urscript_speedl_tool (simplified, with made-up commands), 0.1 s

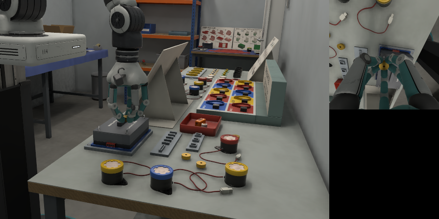R -93 263 840, 0 100 0, -50 0 86, 19, tips 0 -18 145, 17 -6 146, 11 14 146, -10 15 146, -17 -6 146. Base. Camera 1168, 1 28 96, 100 -4 0

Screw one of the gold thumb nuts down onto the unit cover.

speedl(in_tool([-0.003, -0.004, 0.060, 0.00, 0.00, 0.00]), a=5)
rq_move(248)
set_thumb([0.000, 0.000, 0.000])
set_index([0.000, 0.000, 0.000])
set_middle([0.000, 0.000, 0.000])
set_ring([0.000, 0.000, 0.000])
set_little([0.000, 0.000, 0.000])
set_base([0.000, 0.000, 0.00])
